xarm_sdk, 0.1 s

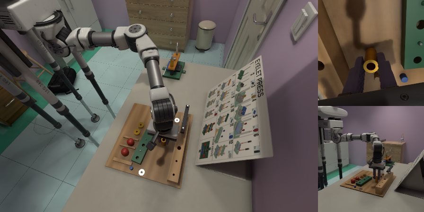R 780 -250 46, 0 0 -100, -100 2 0, 21. Base. Camera 851 -489 639, -19 56 -81, 97 26 -5
arm.set_servo_cartesian([780.4, -250.0, 46.1, 179.8, -0.2, -90.9])
arm.set_gripper_position(164)
base.move(0.0, 0.0, 0.0)

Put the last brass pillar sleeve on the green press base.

arm.set_servo_cartesian([780.4, -250.0, 53.1, 179.8, -0.2, -90.9])
arm.set_gripper_position(1)
